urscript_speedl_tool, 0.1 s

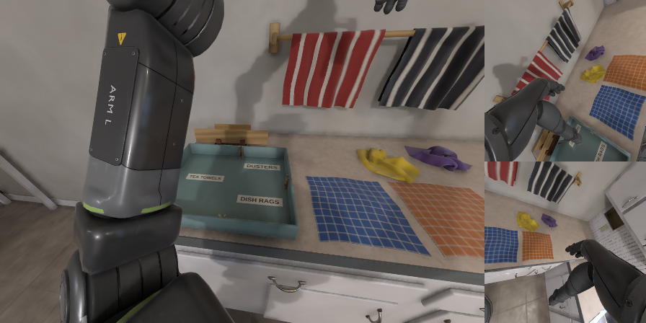R 464 -54 24, 0 100 0, 71 0 71, 96, tips 15 -12 123, 21 106 124, 4 106 125, -13 107 122, -28 104 102. L 232 -47 349, 0 100 0, -70 0 -71, 96, tips 15 12 123, 21 -106 124, 4 -106 125, -13 -106 122, -28 -104 102. Base. Head 45 35. Camera 434, -2 60 80, 100 3 0

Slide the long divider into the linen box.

speedl(in_tool([0.000, 0.000, 0.000, 0.00, 0.00, 0.00]), a=5) # right
rq_move(0) # right
set_thumb([0.000, 0.000, 0.000]) # right
set_index([0.000, 0.000, 0.000]) # right
set_middle([0.000, 0.000, 0.000]) # right
set_ring([0.000, 0.000, 0.000]) # right
set_little([0.000, 0.000, 0.000]) # right
speedl(in_tool([-0.149, -0.010, 0.068, 0.00, -0.01, -0.21]), a=5) # left
rq_move(0) # left
set_thumb([0.000, 0.000, 0.000]) # left
set_index([0.000, 0.000, 0.000]) # left
set_middle([0.000, 0.000, 0.000]) # left
set_ring([0.000, 0.000, 0.000]) # left
set_little([0.000, 0.000, 0.000]) # left
set_base([0.000, 0.000, 0.00])
set_head([0.00, 0.00])
